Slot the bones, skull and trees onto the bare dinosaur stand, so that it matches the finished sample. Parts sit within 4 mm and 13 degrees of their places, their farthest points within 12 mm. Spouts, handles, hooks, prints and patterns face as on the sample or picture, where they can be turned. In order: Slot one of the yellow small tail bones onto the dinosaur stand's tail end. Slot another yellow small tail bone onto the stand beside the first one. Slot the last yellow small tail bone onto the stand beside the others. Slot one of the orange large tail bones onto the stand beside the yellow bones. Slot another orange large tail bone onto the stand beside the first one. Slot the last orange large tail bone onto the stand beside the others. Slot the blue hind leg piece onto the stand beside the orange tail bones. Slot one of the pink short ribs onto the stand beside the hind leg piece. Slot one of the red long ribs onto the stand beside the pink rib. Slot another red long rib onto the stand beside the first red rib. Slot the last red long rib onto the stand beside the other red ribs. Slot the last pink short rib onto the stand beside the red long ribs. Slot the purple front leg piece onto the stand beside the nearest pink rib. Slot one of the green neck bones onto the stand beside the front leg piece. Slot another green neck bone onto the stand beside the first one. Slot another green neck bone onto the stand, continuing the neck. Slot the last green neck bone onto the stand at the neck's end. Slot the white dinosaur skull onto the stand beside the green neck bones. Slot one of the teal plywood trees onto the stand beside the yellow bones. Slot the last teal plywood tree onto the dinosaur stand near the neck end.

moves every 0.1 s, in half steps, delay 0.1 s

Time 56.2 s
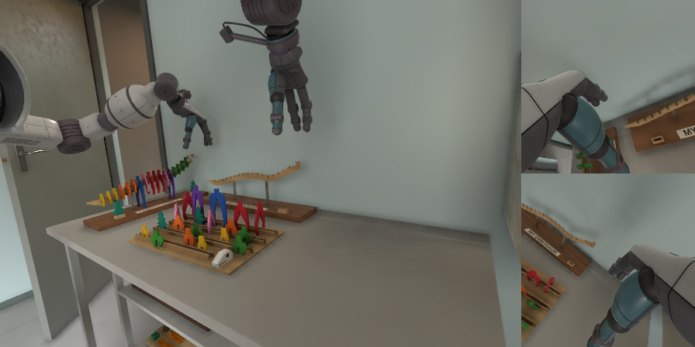C511 R519502413500600501547499588119t521486652i530630654m506630655e445392313 L436516540501600500453500412119t522514652i530370654m506370654e314501526

hold
B499499500
B498495500
B495491499
B493486498
B490481498
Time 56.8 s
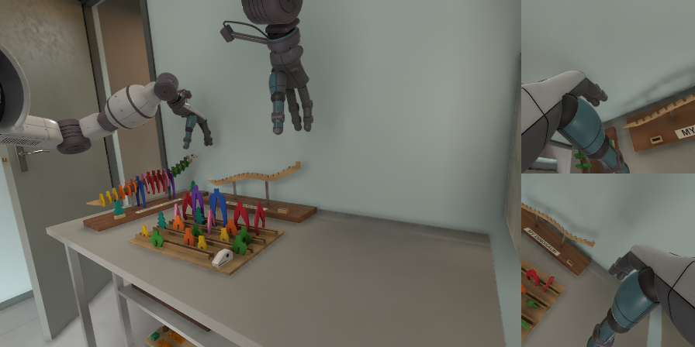C511 R520501411501600500547499588119t521486652i530630654m506630655e446392311 L436516539501600500453500412119t522514652i530370654m506370654e315501525

B488477498
B486474497
B485470496
B483467497
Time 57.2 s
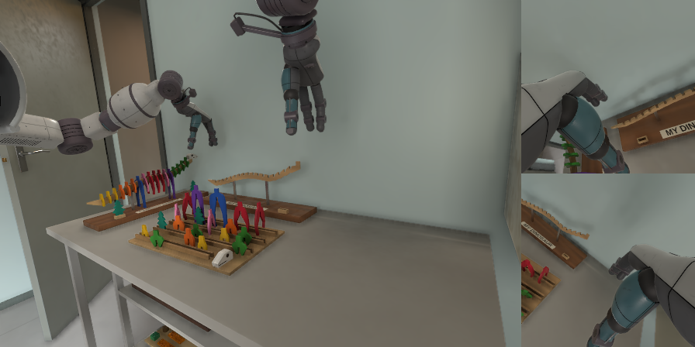C511 R526502401500600500548499588119t521486652i530630654m506630655e452392302 L444516529501600500452500412119t522514652i530370654m506370654e322501516

B482465497
B481464496
B480463496
B480463496
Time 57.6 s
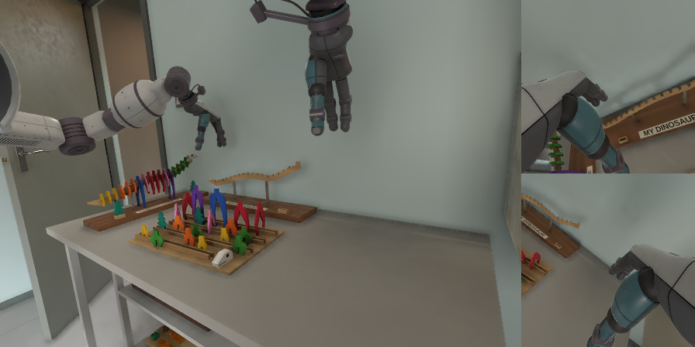C511 R536502385500600500549499587119t521486652i530630654m506630655e461392287 L455516514501600500451500413119t522514652i530370654m506370654e333501502

B480463496
B481463496
B482464496
B483466496
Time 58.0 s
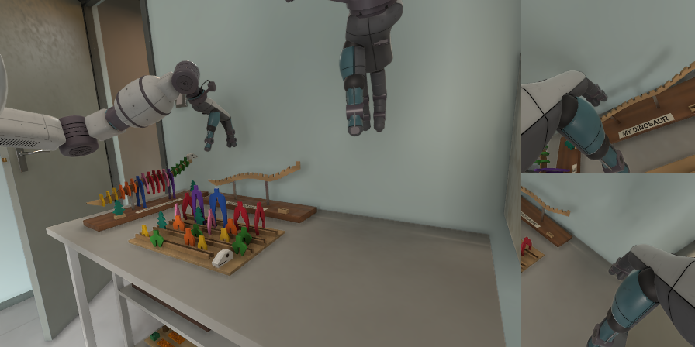C511 R547501367500600501550499587119t521486652i530630654m506630655e470392270 L467516497501600500450500413119t522514652i530370654m506370654e345501487

B484469497
B485472497
B487475497
B489479498
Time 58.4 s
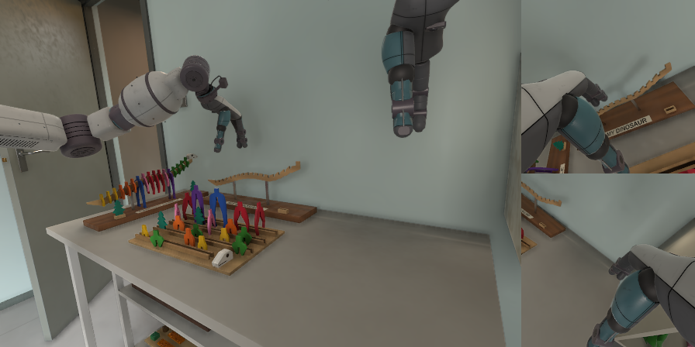C511 R556502352500600501550499586119t521486652i530630654m506630655e478392256 L477516483501600500449500414119t522514652i530370654m506370654e355501474

B491483498
B493488499
B496492499
hold
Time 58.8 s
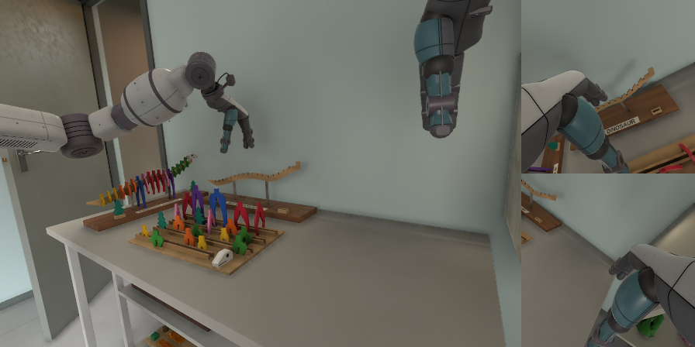C511 R561502343500600501551499586119t521486652i530630654m506630655e482392248 L483516474501600500449501414119t522514652i530370654m506370654e361501467

hold
hold
Lm500501500
Li498500500m500518500
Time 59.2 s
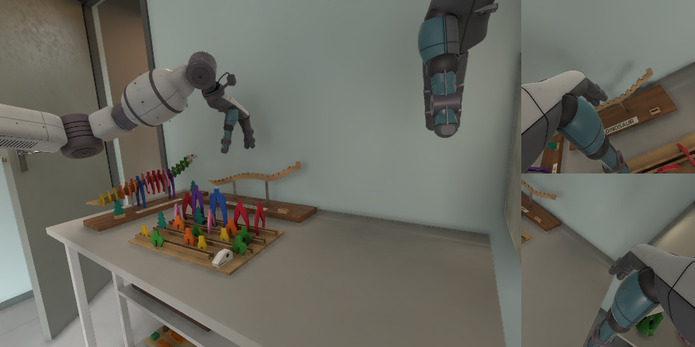C511 R561502343500600501551499586119t521486652i530630654m506630655e482392247 L483516474501600500449500414119t522514652i530370654m506370654e361501466

Li495500500m501557481
Li493500499m502567457
Li494500499m502552443
Lm502522457
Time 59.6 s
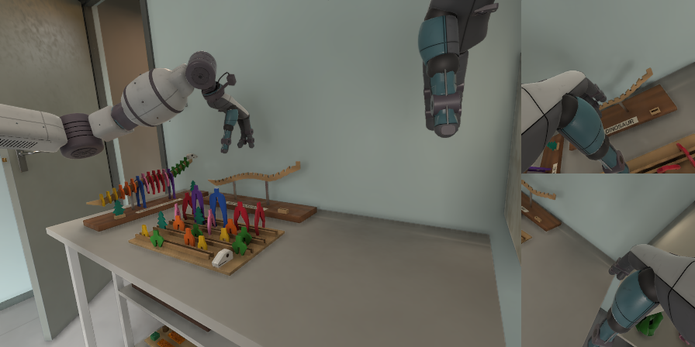C511 R561502342500600501551499586119t521486652i530630654m506630655e482392247 L483516474501600500449500414096t522514652i525371653m506424636e361501466

hold
hold
Lm500500498
Lm500500499
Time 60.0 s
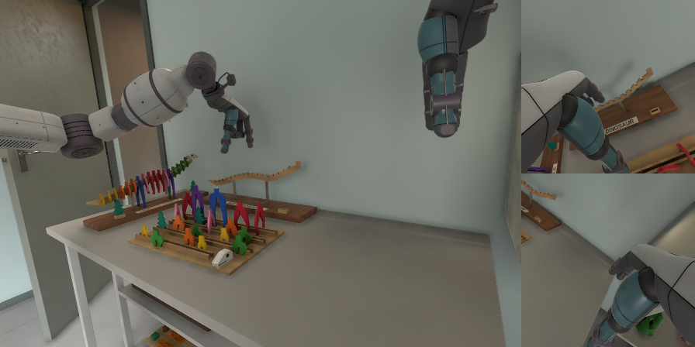C511 R561502343500600501551499586119t521486652i530630654m506630655e482392247 L483516474501600500449500414085t522514652i522371653m508446593e361501466

L500492500t500497501i500511502
L497480499500502500500t500493501i500514502
L488478496500508500500t500490501i500515501
L470488490500518500500t500489500i500512500
L455502486500526500500t499490500i499511500
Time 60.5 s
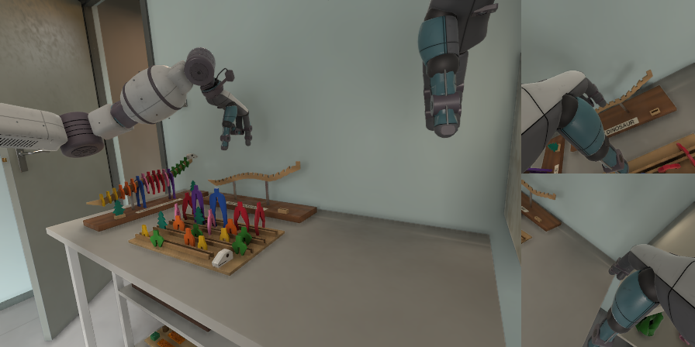C511 R561502343500600501551499586119t521486652i530630654m506630655e482392247 L483513473501600500447501415072t522507653i522384654m508446593e360500467

L449510483500530500500t499490500i499511500
L447514484498532501500t500490500i500511500
L447516484498532501500t500489500i500511500
L446520482498532501500t500488500i500511500e426516507
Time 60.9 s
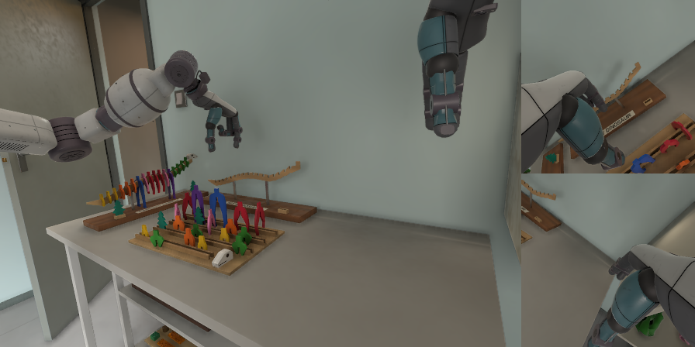C511 R561501343500600501551499586119t521486652i530630654m506630655e482392247 L472514470501600501430501429052t521494653i521398654m508446593e348504469

L446520482497532499500t500489500i501511500
L446518482497532499500t500489500i501511500
L446522482498532501500t500490500i501509500
L447524484498532501500t500490500i500504500
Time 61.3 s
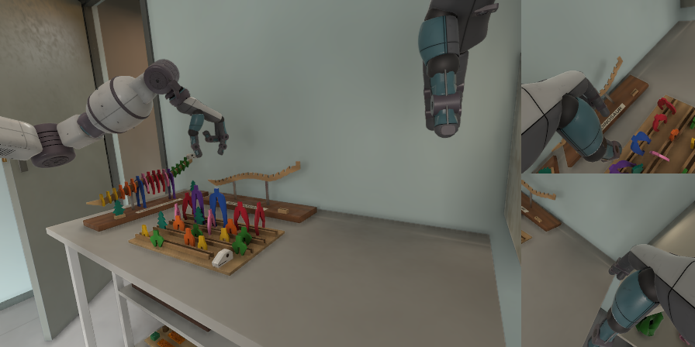C511 R561502343500600501551499586119t521486652i530630654m506630655e482392247 L461518466501600501415501447032t521481653i522412654m508446593e332508470

L446526482498534501500t500490500i500503500
L446524482497534499500t501500500i500502500
L446526482497532499500t501491498i502513497m500500498
L447528484498532501500t500499500i500501500m500500501
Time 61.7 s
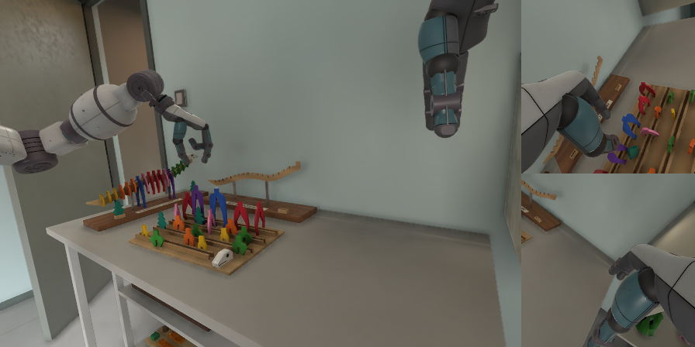C511 R561502343500600501551499586119t521486652i530630654m506630655e482392247 L449523462501600501405501470019t521471653i523417655m508446593e318512469

L447530484498532501500t500496500m500500501
L447532484498532501500i500497501m500500501
L446534482498532501500t501488497i502511497m500500497e441506485
L446536482498532501500t499500500i500499500m500500499e445504485
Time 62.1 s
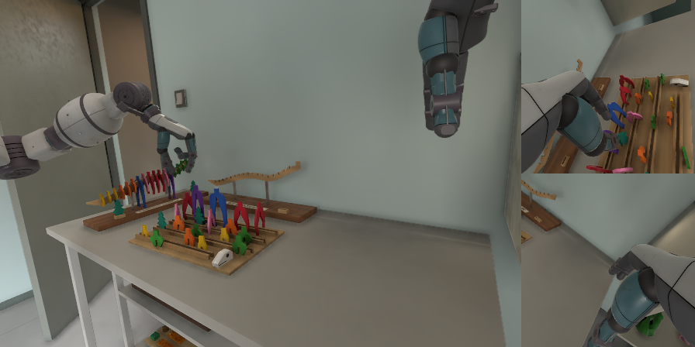C511 R561502343500600501551499586119t521486652i530630654m506630655e482392247 L438530459501600501400501493015t522468653i523419654m508446593e305515466

L446538482498532501500t500501501m500500501e447506484
L448542481498532501500t499505502m500500502
L447546484498532501500
L447552484498532501500
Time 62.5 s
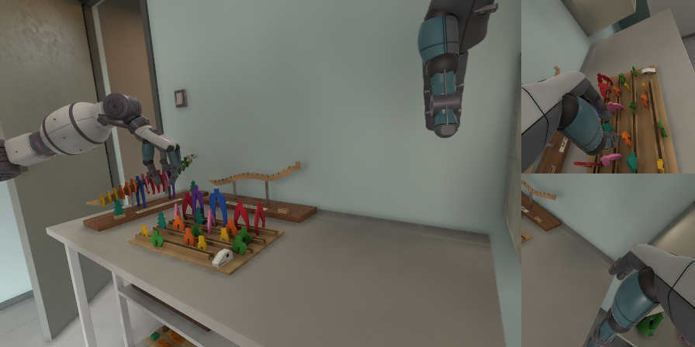C511 R561502343500600501551499586119t521486652i530630654m506630655e482392247 L426538455501600501401500517013t521466653i523419654m508446593e292516463

L446560482498532501500
L452566483498530501500
L464570488498524501500
L477562491498514501500
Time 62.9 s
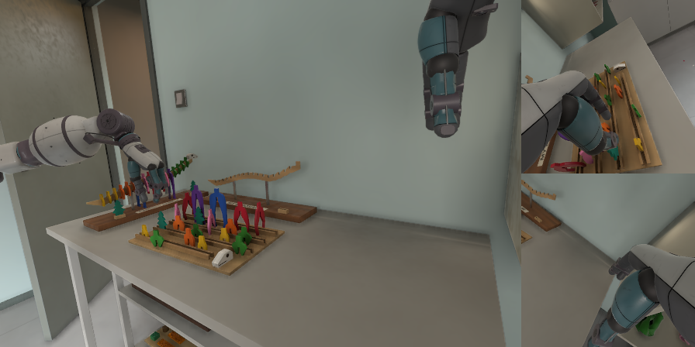C511 R561502343500600501551499586119t521486652i530630654m506630655e482392247 L415550451501600500408500540014t521467654i523419654m509446593e282520458

L488548496499508503500
L494530499
L500514500500500500500
L500502500
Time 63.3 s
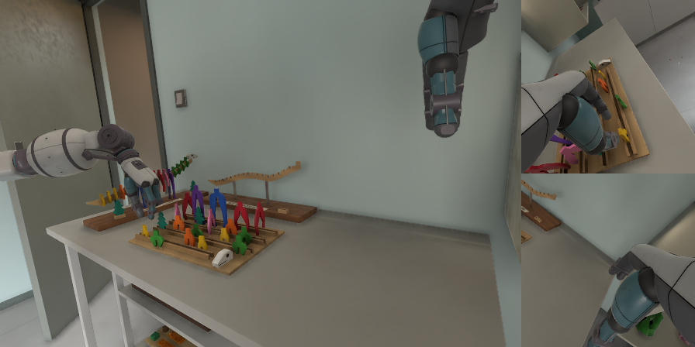C511 R561502343500600501551499586119t521486652i530630654m506630655e482392247 L412561450500600500412500547014t521467654i523419654m509446593e280523455

hold
hold
hold
L496504498
L491510496
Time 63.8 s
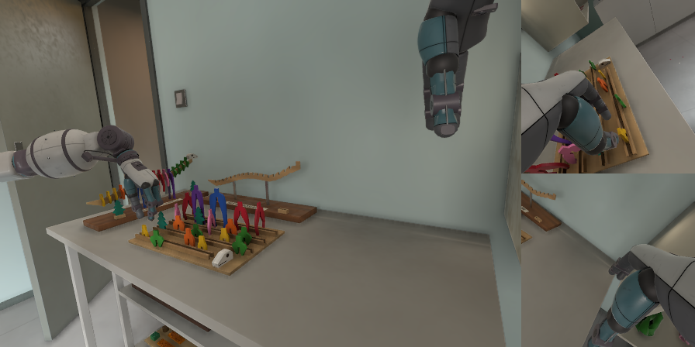C511 R561502343500600501551499586119t521486652i530630654m506630655e482392247 L412561450500600500411500546014t521467654i523418654m509446593e279523455

L488518496501502502500
L491524496t500496500
L493526497t500493500i500503501e492500495
L497526499
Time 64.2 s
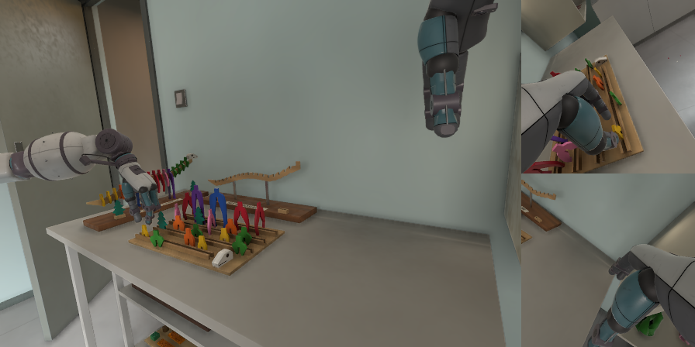C511 R561502343500600501551499586119t521486652i530630654m506630655e482392247 L409565449499600500412499547014t521466654i523418654m509446593e278524454

L500520500t500494499i500504500
L502514499t500495500i500506500
Lt500495500i501506500
L500502500i501505500
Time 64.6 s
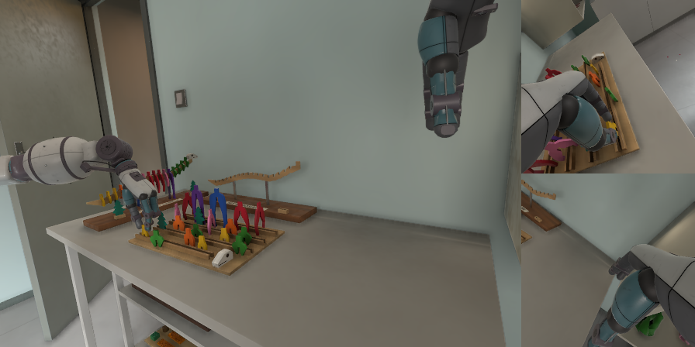C511 R561502343500600501551499586119t521486652i530630654m506630655e482392247 L409569449499600500412499547004t521458653i523423655m509446593e277524453

Lt500499499i500503499
Lt501496498i501505498m500500498
Lt501492497i501509497m500501496
Lt501490497
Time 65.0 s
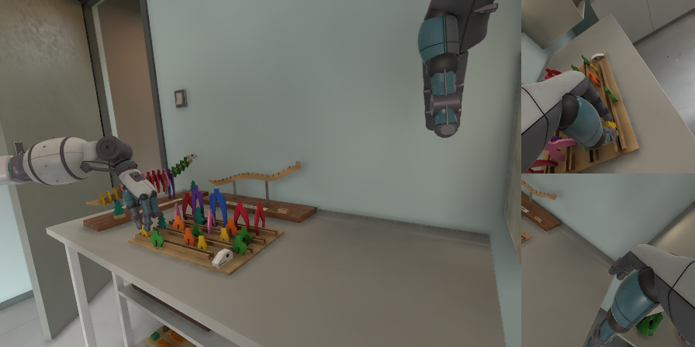C511 R561502343500600501551499586119t521486652i530630654m506630655e482392247 L409569449499600500412499547001t521458653i524426655m509446593e277525453

Lm500500496
Lm500500496
Lm500500496
L500496500m500500496
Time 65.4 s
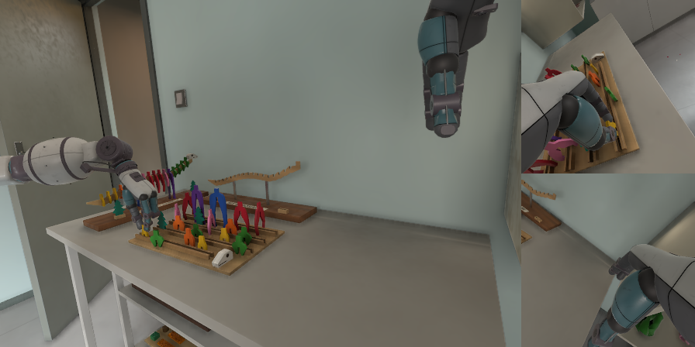C511 R561502343500600501551499586119t521486652i530630654m506630655e482392247 L409569449499600500412499547000t521456653i524426655m509446588e277525453

L500482500
L501462502m500500496
L502436503
L504420510500496500500m500500496
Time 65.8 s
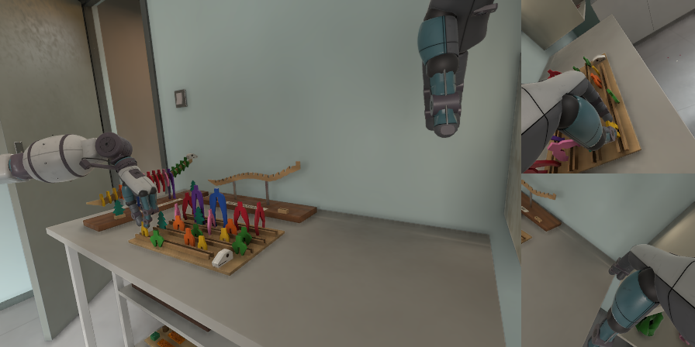C511 R561502343500600501551499586119t521486652i530630654m506630655e482392247 L409565449500600500412499547000t521456653i524426655m509446583e277523453

L515422535499484498500
L527438561499472498500
L533456578500466500500m500498499e525480520
L534470583500464500500e526480519
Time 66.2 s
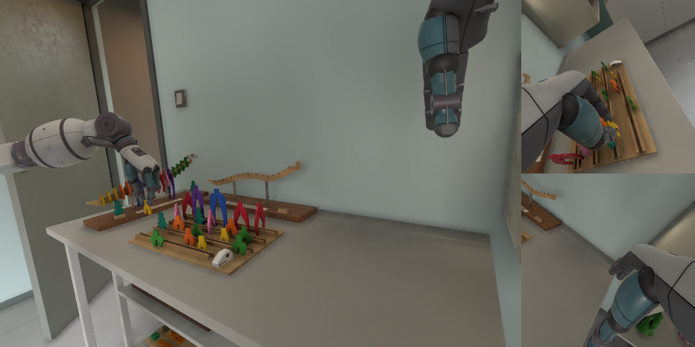C511 R561501342501600501551499586119t521486652i530630654m506630655e482392247 L412549456500600500407500537000t521456653i524426655m509446580e280519457

L534478583499464498500
L534482583501464497500
L535488585502462499500
L535490585502462499500
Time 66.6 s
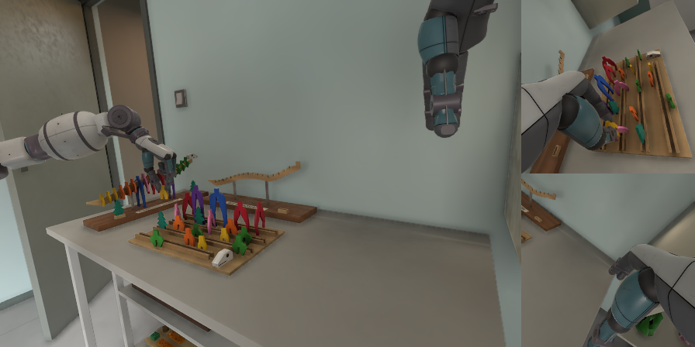C511 R561502343501600500551499586119t521486652i530630654m506630655e482392247 L420544474501600499401501511001t521456653i524426655m509444579e286516460

L534492583503464498500
L534494583504464500500
L534496583504462500500e540494515
L534498583503462498500e542492514
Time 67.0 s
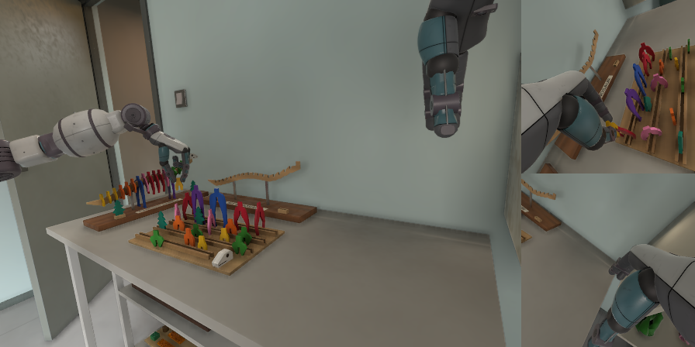C511 R561502343501600500551499586119t521486652i530630654m506630655e482392247 L428542492501600499401501484001t521456653i524426655m509444579e294516463

L534496583503462498500
L535498582503464498500
L535502585504464500500
L535502585504462500500
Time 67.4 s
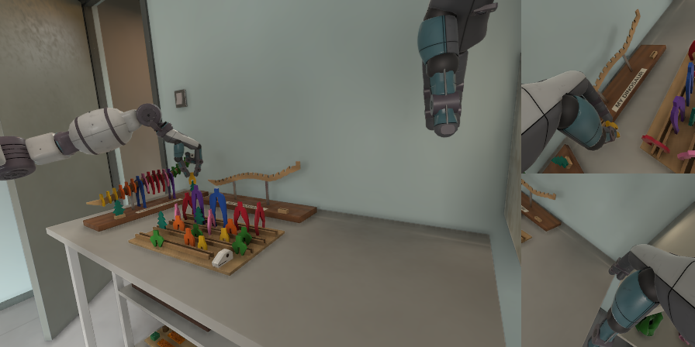C511 R561502343501600500551499586119t521486652i530630654m506630655e482391247 L435541509502600500409502458001t521456653i524426655m509444579e304515466

L535504582503462501500
L535504582504464500500e561490511
L534504583504464500500e563486510
L533506581504462500500e568488507
